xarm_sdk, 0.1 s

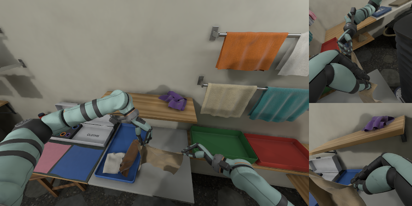R 365 -76 306, -9 92 -38, 100 10 0, 0, tips 11 39 103, 19 41 105, 4 42 107. L 354 100 355, -38 -2 -93, -5 100 0, 0, tips 12 -31 105, 18 -42 106, 3 -42 106. Base. Head 9 36. Camera 85 13 770, 80 12 -59, 15 -99 0
right.set_servo_cartesian([365.4, -76.1, 305.7, 179.6, -67.9, 95.9])
right.set_gripper_position(0)
right.move_thumb(11.2, 39.2, 103.4)
right.move_index(18.6, 40.6, 105.1)
right.move_middle(3.8, 42.1, 107.0)
left.set_servo_cartesian([354.0, 99.7, 355.2, 179.9, -22.2, -176.9])
left.set_gripper_position(0)
left.move_thumb(12.1, -31.0, 105.5)
left.move_index(17.6, -42.4, 105.6)
left.move_middle(3.1, -41.9, 106.0)
base.move(0.0, 0.0, 0.0)
head.move(8.5, 35.6)

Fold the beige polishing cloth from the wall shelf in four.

right.set_servo_cartesian([361.0, -84.6, 303.8, 179.6, -61.0, 95.3])
right.move_thumb(16.7, 65.1, 89.0)
right.move_index(14.5, 20.6, 93.6)
right.move_middle(4.8, 28.0, 99.0)
left.set_servo_cartesian([348.9, 98.0, 339.3, 180.4, -21.5, -177.1])
left.move_thumb(16.3, -64.4, 88.6)
left.move_index(15.4, -20.8, 94.4)
left.move_middle(4.3, -30.2, 99.4)
base.move(0.1, 0.0, 0.0)
head.move(8.5, 35.7)
